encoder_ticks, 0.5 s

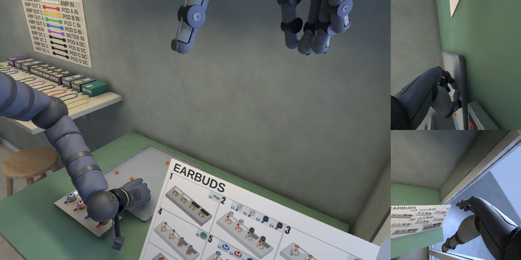R joints 120 34 -75 104 87 -103 69, 480 -100 582, 0 0 -100, 100 0 0, 96, tips 15 -12 123, 21 106 124, 4 106 125, -13 107 122, -28 104 102. L joints 36 42 -90 100 -8 -100 65, 417 330 7, -8 76 -64, -99 -10 0, 2, tips 18 -33 106, 19 -56 108, 7 -44 68, -10 -41 61, -21 -40 55. Torso joints 780. Base. Camera 350 -301 618, 35 80 -49, 93 -37 6
3414,2430,1199,3230,3039,881,2836,96,15,-12,123,21,106,124,4,106,125,-13,107,122,-28,104,102,2454,2529,1026,3187,1960,908,2788,2,18,-33,106,19,-56,108,7,-44,68,-10,-41,61,-21,-40,55,780,0,0,2048

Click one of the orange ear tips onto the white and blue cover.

3415,2429,1199,3230,3039,881,2836,96,15,-12,123,21,106,124,4,106,125,-13,107,122,-28,104,102,2454,2529,1026,3187,1959,908,2788,7,17,-30,106,18,-61,108,7,-44,69,-10,-41,61,-21,-40,55,780,0,0,2048
